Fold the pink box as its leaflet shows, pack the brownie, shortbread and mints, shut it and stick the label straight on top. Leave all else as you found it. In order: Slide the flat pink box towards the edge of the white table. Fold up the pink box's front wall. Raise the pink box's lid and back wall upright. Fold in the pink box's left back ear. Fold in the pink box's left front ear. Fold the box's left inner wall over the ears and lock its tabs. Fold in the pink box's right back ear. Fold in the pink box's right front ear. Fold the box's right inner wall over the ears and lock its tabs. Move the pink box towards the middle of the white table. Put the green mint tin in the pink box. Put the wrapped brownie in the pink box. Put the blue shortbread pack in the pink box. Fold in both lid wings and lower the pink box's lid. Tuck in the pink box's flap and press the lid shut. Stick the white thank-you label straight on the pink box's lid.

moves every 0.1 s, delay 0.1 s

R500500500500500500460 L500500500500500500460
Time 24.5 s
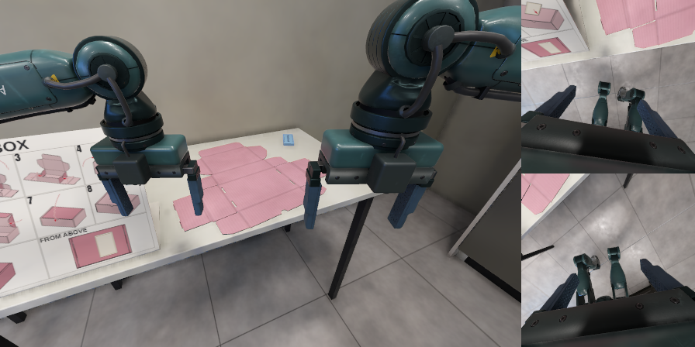C533 R531552304500600500600500502110e604509288 L458559318500600501600500502110e391516287

R497504494495507506460 L509504492496494493460
R492509485488519514460 L524509480489484482460
R488509481483526519460 L534509474484477476463
R485505482481528521460 L536503475481474475500
R482499486480529521460e522519484 L536495479480474476500
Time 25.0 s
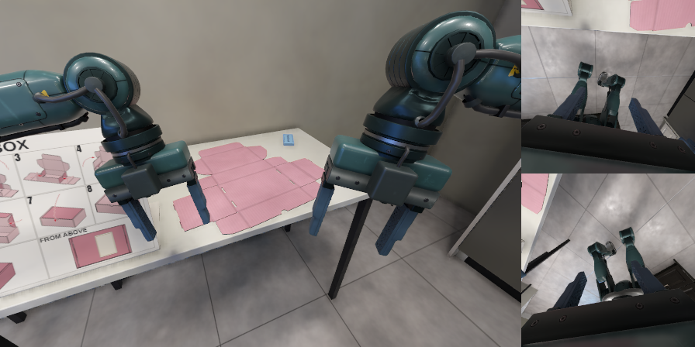C533 R527555298477596485594518473076e610514286 L469562310527596488593477528074e388521285

R481493490479529520500e520516483 L535488483478473477500
R481488494479529519500e518515483 L532483487477474478500
R482484499479528519500e516516484 L530479492476474479500
R484480504478528519500e514513483 L527475498475474480500
R485476509477528519500 L524472503474475481500
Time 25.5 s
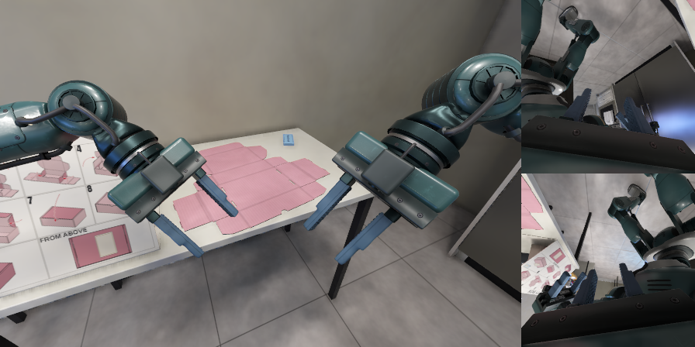C533 R517549295435572476556525421040e620523277 L486554303570567478555468577060e382529281

R488474513477527518500 L520470508474476481500e493507492
R490473517477526518500 L517470512473476482500e493505492
R494472521476526519500 L513470517472477483500e494504493
R497472525475525519500 L509470521471478483500
R501472529475525519500 L505472525471478483500
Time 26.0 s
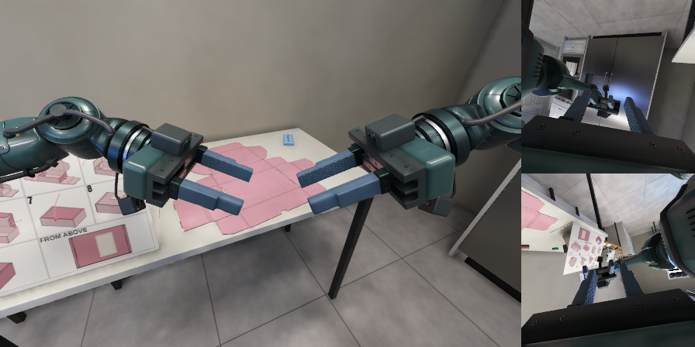C533 R512533305406533494502489401040e626529268 L495536310596527492505509599060e378532277

R505473532474524519500 L502473528471479482500
R509475534474523520500 L499476531470480482500
R513476537474522520500 L496478534469480483500
R516479538473522521500 L492482536469481483500
R519481539473521521500 L489485537470481482500
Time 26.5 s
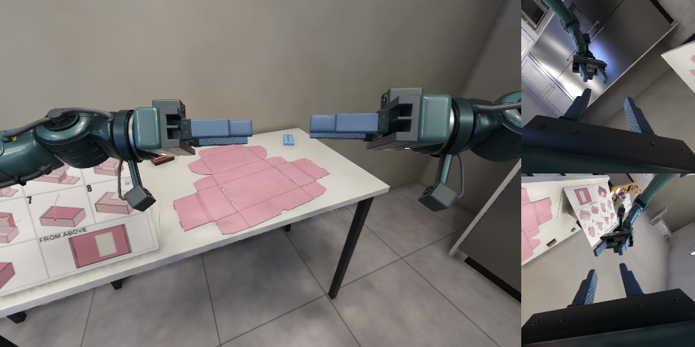C533 R517520324404502528477439424040e629532263 L494523327597499523483563576060e377534276

R516488529480515516500 L490491529477486487500
R508495514491508508500 L495496514489493494500
hold
hold
R502499502499501501500 L499500502499499499500
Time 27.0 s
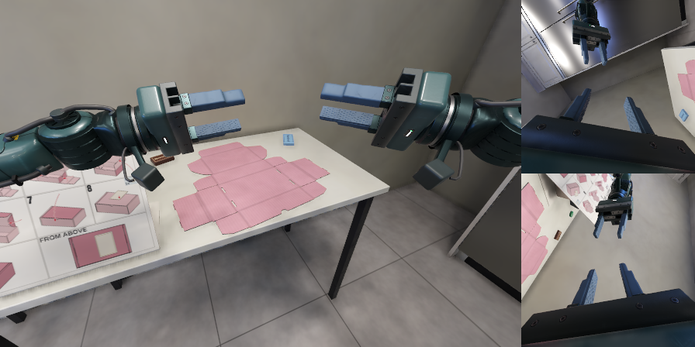C533 R521517331409495542477423440040e629532261 L492521335593493536483580558060e377533275

R511496516489507509500 L493498515488493493500
R521494532479515517500 L486497530476487486500
R527496538474518522500 L481499538470483482500
R529499538472519523500 L479503539469482481500
R531504538472519524500 L478508537469482481500
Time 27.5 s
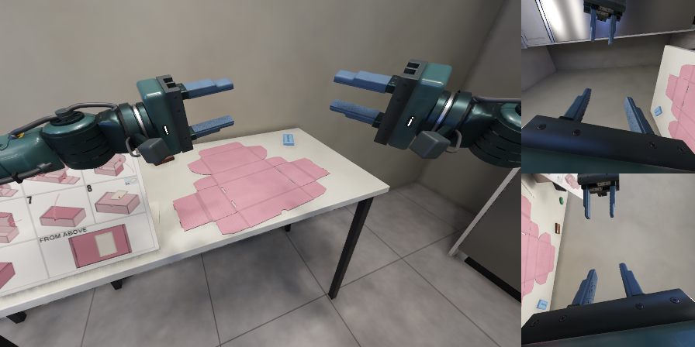C533 R530515344422490562490405471040e630530260 L485520347582491556494597525060e377533276

R531508536473518524500 L478512535469482481500
R530515534473518524500 L477516532469482481500
R529517532473518523500 L477519529470482481500
R526522528473518523500 L477523526470481481500
R524525525473518523500 L478526523470481481500
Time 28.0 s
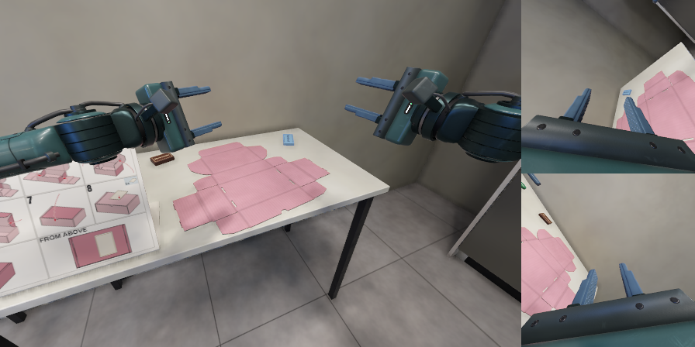C533 R546522363451500587531406518040e628526262 L473528365558505581531591473060e379532278

R521530521473518523500 L480529519470480482500
R518532518473519523500 L481531515470479483500
R514535514472519522500 L483533510470479483500
R509536510472519521500 L484533505471478484500
R503537504471520520500 L486533500471478485500
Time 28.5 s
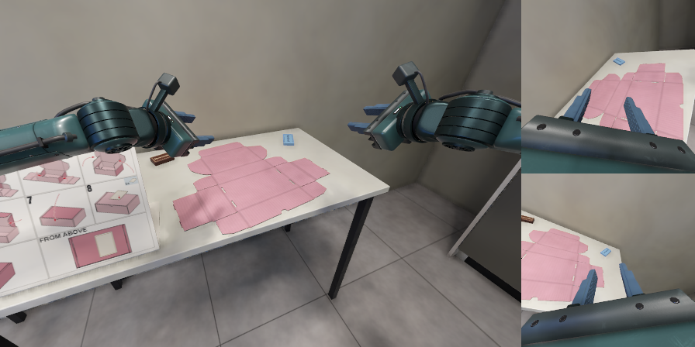C533 R556539372476532592574445538040e625523269 L463544373532538587571551451060e383532283

R498538499471520519500 L489533495471477486500
R492538493470521517500 L492532489470476487500
R487537488469521515500 L495529484470475489500e515493514
R480533481468521513500 L498526478470475491500e518490515
R474530475468521511500 L501522473470475494500
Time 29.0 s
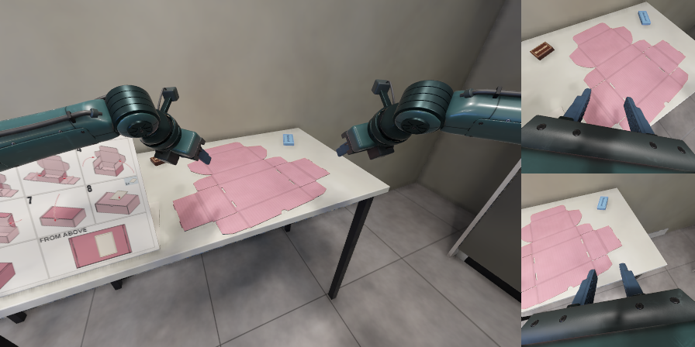C533 R552559369492572568597491522040e616519281 L458561368512575565596507474060e389531290

R466524467466521507500e464486529 L505517468469475496500
R463517464468518503500 L507510466471476498500
R475508475479511501500 L505504477482485499500
R491503490 L502501491493495500500
hold
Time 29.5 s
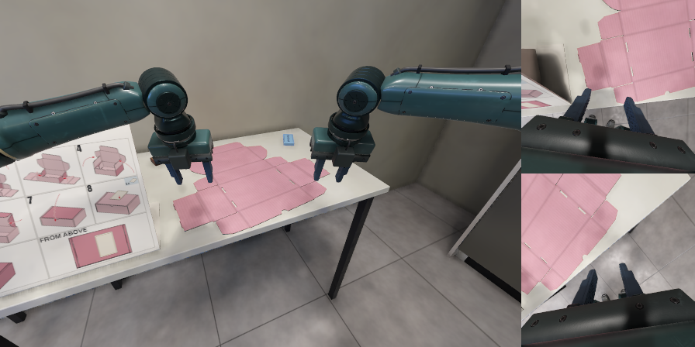C533 R538568355500596527600502492040e599513294 L461568354500596528599497510060e399527297

hold
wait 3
R501501501
hold
hold
hold
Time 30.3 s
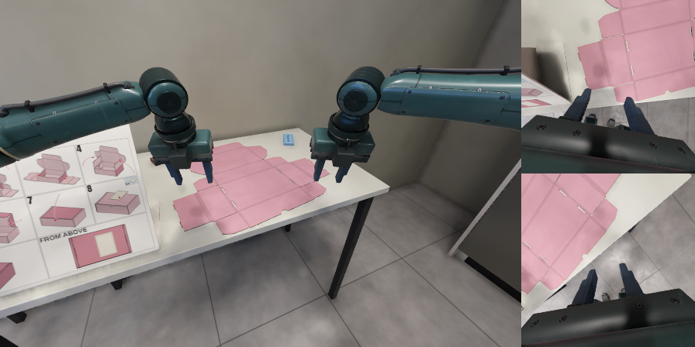C533 R538568355499596528600503493040e599513294 L461568354500596528600498510060e400527297

hold
Re502510503
Re503520506
Re503525507
Re502526507
Re501525506
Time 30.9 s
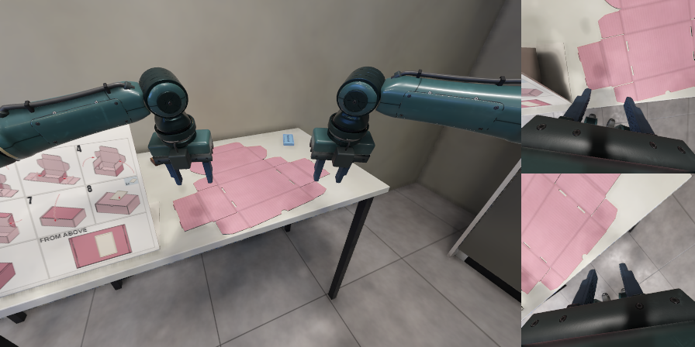C533 R538568355499596528600503493040e600520296 L461568354500596528600498510060e400528297

Re499524506
R501500500500500499500e498526506
Re495526507
hold
hold
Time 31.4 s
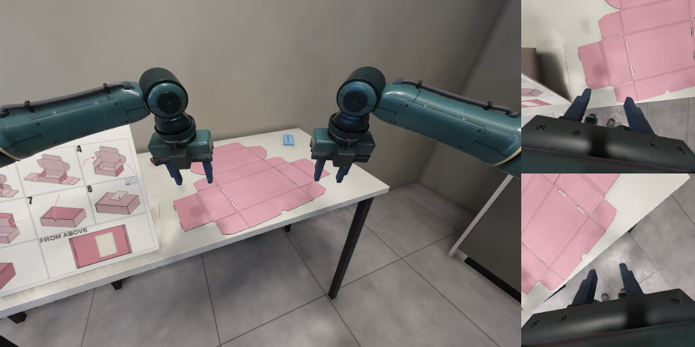C533 R538568355500596527600502493040e600534299 L461568354500596528600498509060e400528297

L500500500
hold
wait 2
B501498503
B502492508
B504486515
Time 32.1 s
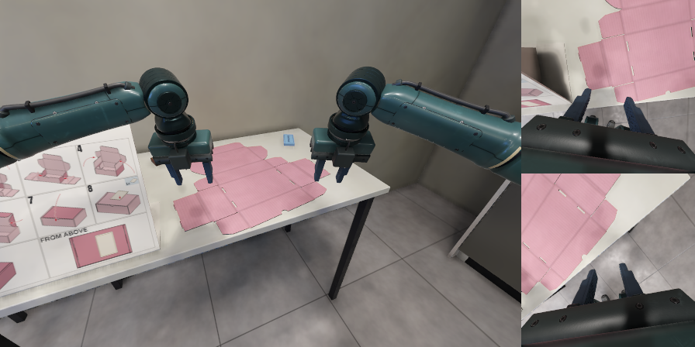C533 R538568355500596528600502493040e600535299 L461568354500596528600497509060e400528297

B506480521
B507475527
B508470531
B510467534
B511465537
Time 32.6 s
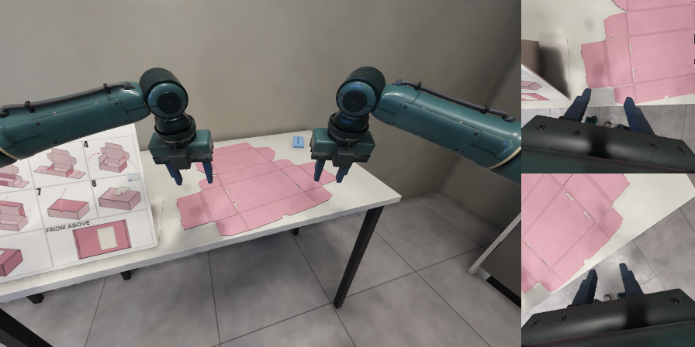C533 R538568355500596528600502493040e599535298 L461568354500596528600497509060e399528298

B511465538
B510465537
B510467535
B509470532
B508474528
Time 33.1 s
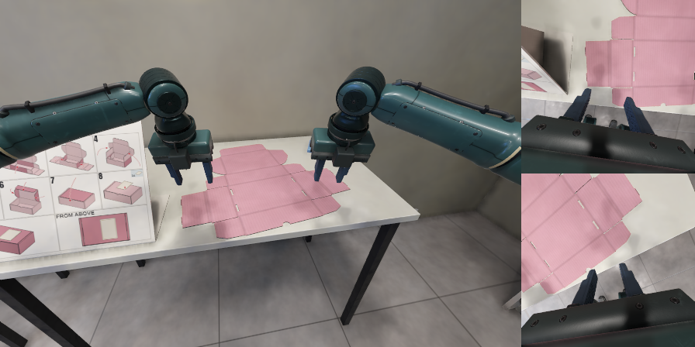C533 R538568355500596528600502493040e599535298 L461568354500596528600498509060e399528298

B506478523
B505484518
B503490511
hold
B500496504
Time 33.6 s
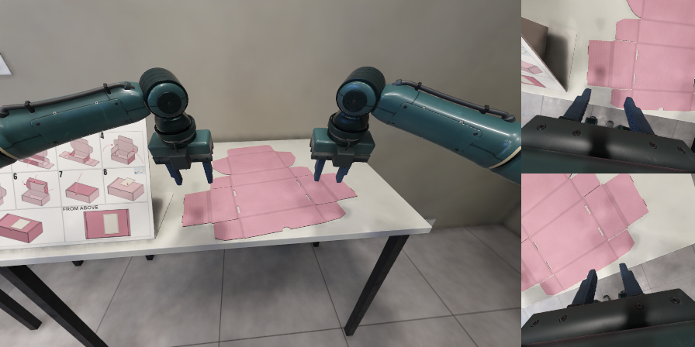C533 R538568355500596527600502493040e600535299 L461568354500596528600498510060e399528297

B499491509
B499484515
B500478521
B500473526
B500470531
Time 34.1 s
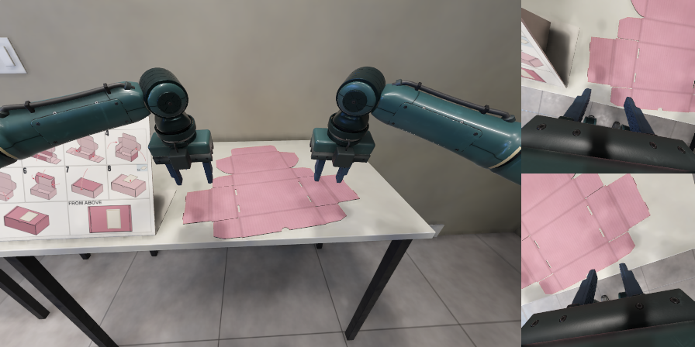C533 R538568355500596528600502493040e599535299 L461568354500596528600497509060e399528298

B500467533
B500465535
B500464536
B499464536
B499466534
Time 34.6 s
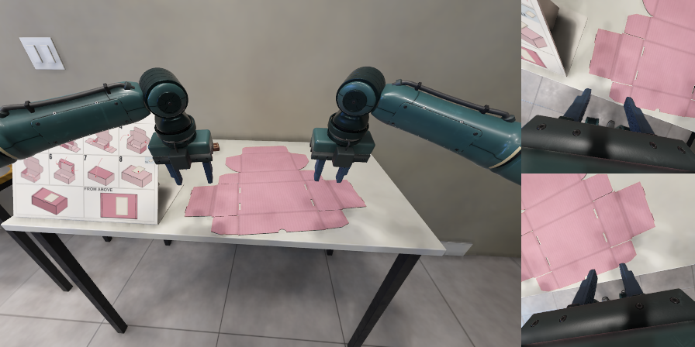C533 R538568355500596528600502493040e599535298 L461568354500596528600498509060e399528299

B500469531
B500473527
B500477523
B500482518
B500488512
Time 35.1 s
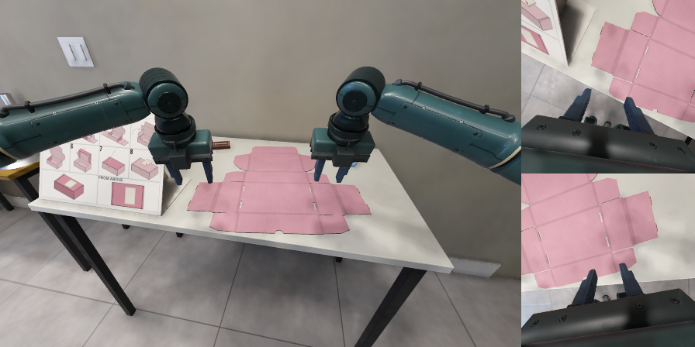C533 R538568355500596528600502493040e599535299 L461568354500596528600498509060e399528298

hold
hold
hold
hold
hold
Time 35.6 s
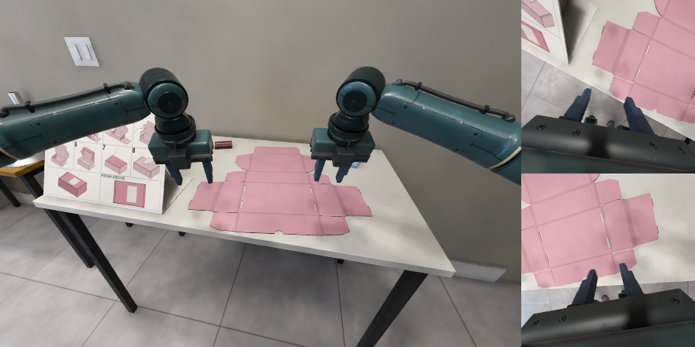C533 R538568355500596528600502493040e600535300 L461568354500596528600498510060e400528297

R511512518505501499460 L495514525506495502500
R522523537510502498500 L489528550513489504500
R529530546512503498500 L487535561515487505500
R528528545512503498500 L486533560516487506500e522514514
R528527544513503497500 L486533560516487506500e527516515
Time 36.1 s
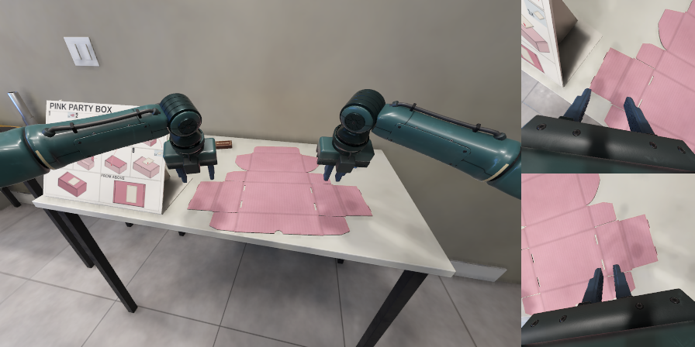C533 R548579372503591542599501489010e602541298 L455581377487589544596501526060e407534302

R528528545513503497500 L486533560516487505500e532518516
R528528545513503498500 L486533560516487505500
R527527544513503498500 L487529556516488505500
R526526544513503498500 L492519535510492504500
R525524541512503498500e489512506
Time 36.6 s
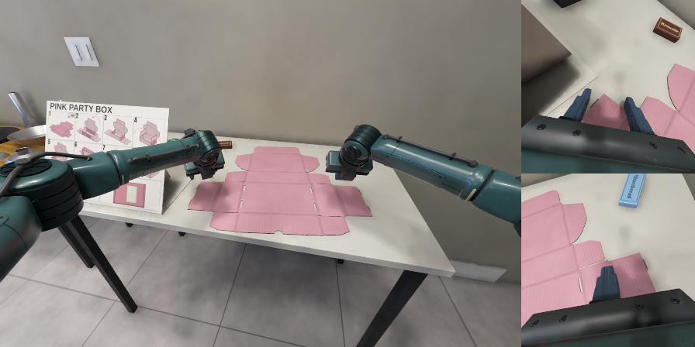C533 R561592393509580559599500484000e601548299 L449596403469575559589500546060e422543309

R516515525508502498500 L500499502502500500500
R506505510
R500500503
R500500501
hold
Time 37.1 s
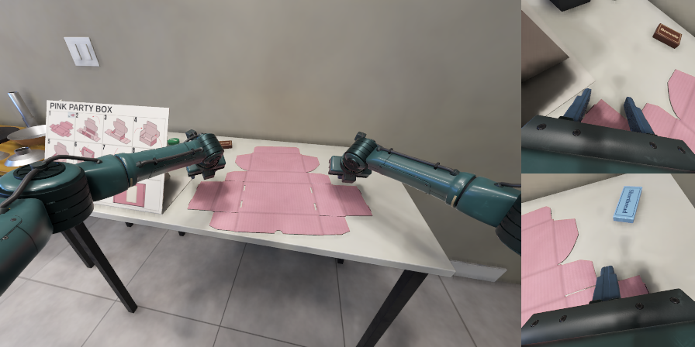C533 R567597403512574566598500482000e597551301 L449596404468573561589500546060e425544309

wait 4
R500499500
hold
hold
hold
R500508501 L499510502
R500515503 L498519504
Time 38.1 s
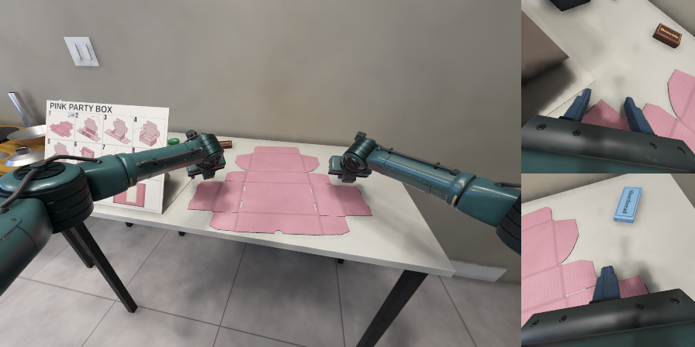C533 R567597403512574566598500482000e597551301 L449596405468573561589500546060e425544309

R500518503 L498521503
R501513501 L499514501
R500506499 L500507499
R500504499
hold
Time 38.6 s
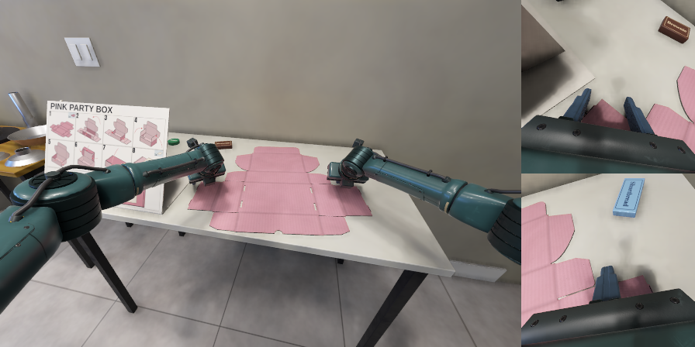C533 R567603404512574566598500482000e596554301 L448602406468572561589499546060e427548310

hold
R500503494 L505503494
R500502489 L509502489
R503502484 L512502485e496495500
R508502479499501500500 L513503484499502500500
R513502472499502500500 L515503479
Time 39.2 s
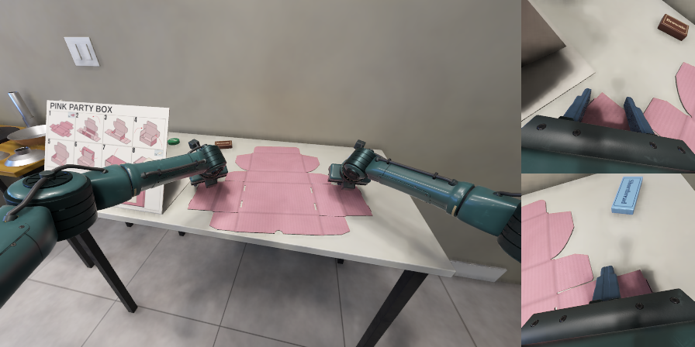C533 R567603400512574566598500482000e599554299 L451603402468572561588499547060e426548309

R516502465499503500500 L516503475499503500500
R518502462499503500500 L519503473498503500500
R518502461499503500500 L519503472498503500500
R518503461499503500500 L520503471498503500500e493496498
R518503461499503500500e524494473 L519504472499503500500e496496499
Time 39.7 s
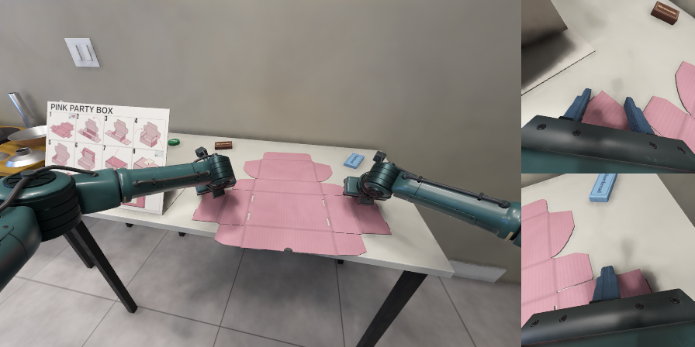C533 R575604383515573566598500478000e613554287 L459603391471572563590500543060e420547308

R518503461499503500500 L519504472498503500500
R518503461498503500500 L520504471498503500500
R518503461498503500500 L520504470498504500500
R518503462499503500500 L520504472498504500500
R515503469499503500500 L515504478
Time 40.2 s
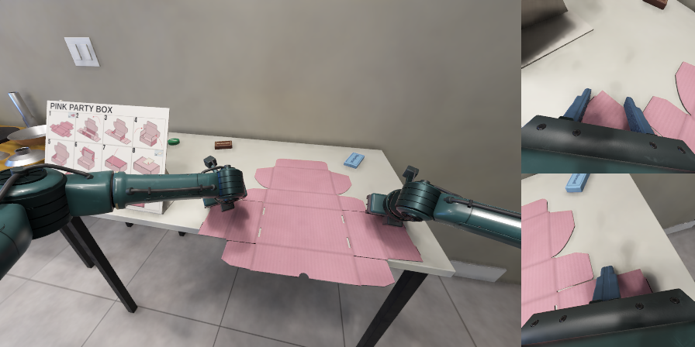C533 R584603363518573565596500473000e625551272 L469602377474572564592499538060e419545307

R510503479498502500500 L511504483498502500500
R505503489 L507504490
hold
hold
hold
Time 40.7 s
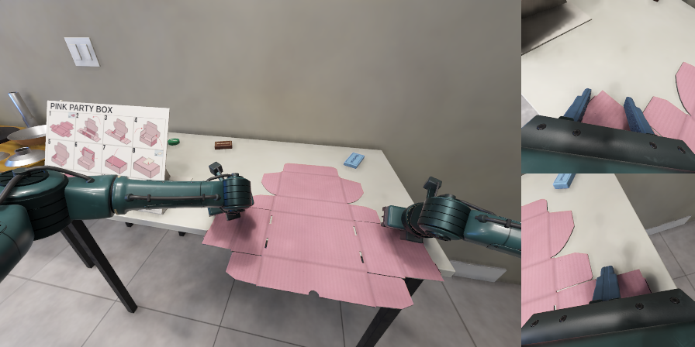C533 R589603354520574565596500471000e629549263 L473602370475572565593499536060e419546308

R500492503499501500500 L499493502e499493500
R497483505498501501540 L499483503498502500460e497485500
R483483504493499502540 L506481488495506499460e492487498
R468495499486497503540 L516490465491511499460e490492497
R460499499483496504540 L521494455489513498460e492492498
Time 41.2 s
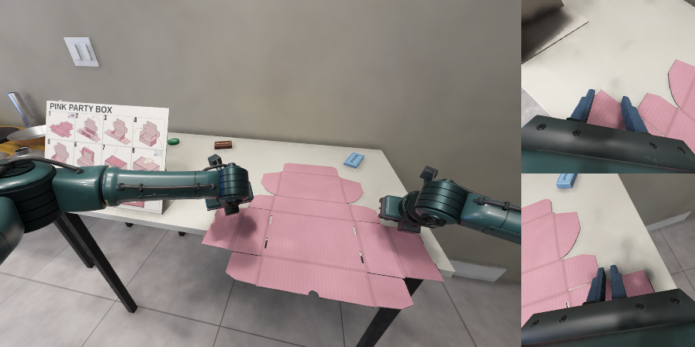C533 R584599354518579559596500471014e627549266 L475597367480576562595500530043e417543307

R460502497482496504540 L522496453489513498462
R460501497482497504540e478499534 L522495453489512498500
R460501496483497505540e476496533 L523496453490512498500
R460501496483497505540 L525497454491512497500
R460501496483496504540 L526499454492511497500
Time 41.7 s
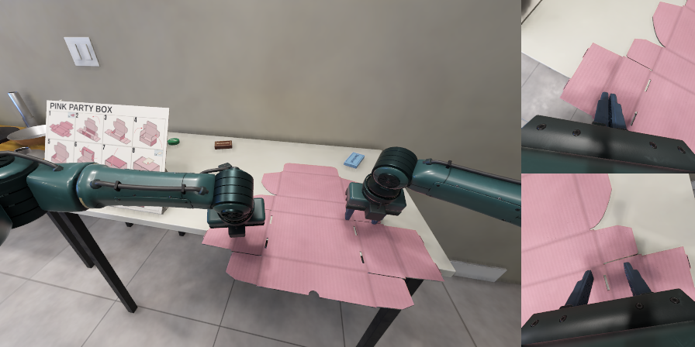C533 R560598352507596528598499479064e614547287 L489594339498588548600500505000e415539306

R460499496483496504500 L526502456494509497500e512501505
R463500496484497504500 L527504456495508497500e517501506
R477504498490498503500 L528503456495508497500
R492509500 L528503456495509497500
R500510500 L528503456495509497500
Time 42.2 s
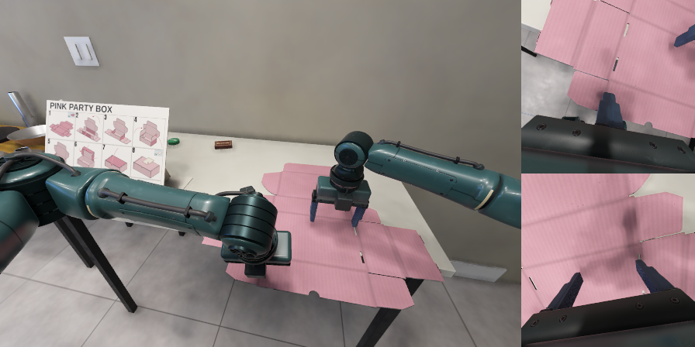C533 R546600351501600507599500484095e603548297 L502595318509591540599494491000e422540308

R501510500 L526506459496508497500
R501510500 L520521472497505498500
R501510500 L514536488500502499500e515520501
R500507500 L508542503506500497500e506522499
L505539515512500494500e499522497
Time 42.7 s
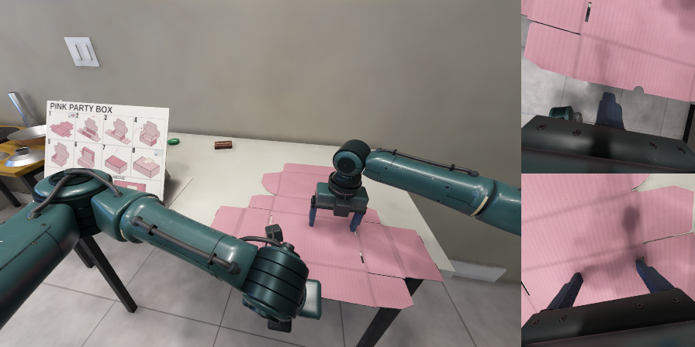C533 R546604351501600507599500484095e603550297 L513606304516592536598490481000e434548311

L504527524515500492500e494516497
L504513527516500492500
L503504519511500495500
L501501509505500498500
L500500503
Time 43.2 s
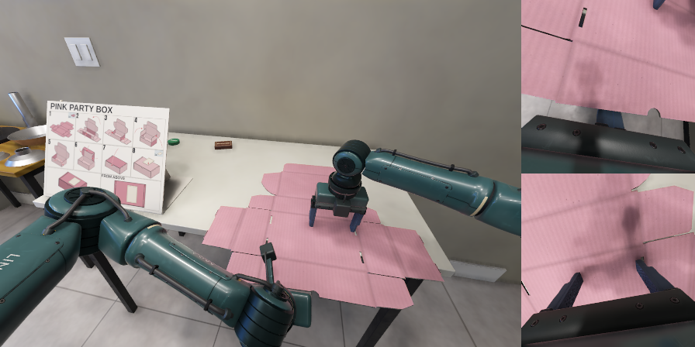C533 R546604351501600507599500484095e603550297 L515616314525579555596484478000e432555309

hold
hold
R500509500 L499488499
R500513500 L499475497
L500469498499501499500
L500469501498501498500e492479502
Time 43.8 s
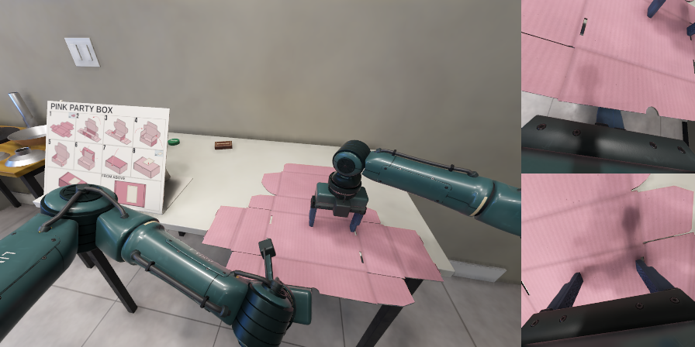C533 R546604351501600508599500483095e603550298 L514610313526579556596484478000e431552310

L501470506495501496500
L503471511493502495500
L504474517491503494500
L504477521491503494500
L504482525490503494500
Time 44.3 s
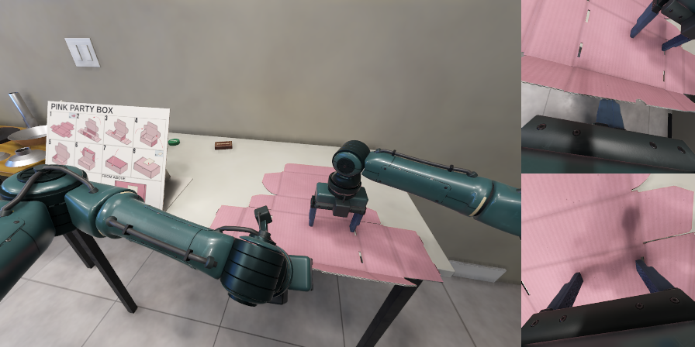C533 R546604351501600508598500483095e603550298 L515595318534582546594474477000e423544309

L505487528489503495500
L506493531489503496500
L506500532489503497500
L505508530489502498500e504505501
L505513526491502499500e508506502
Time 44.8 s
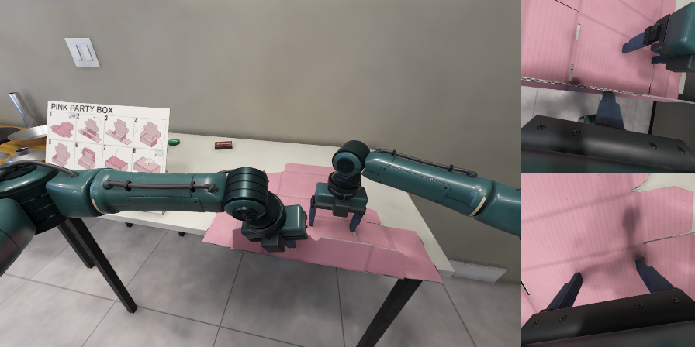C533 R546604351502600508598500482095e603550298 L517591330541586528591464477000e420544308

L504511517495501500500e507503502
L502506509e504502501
hold
hold
hold
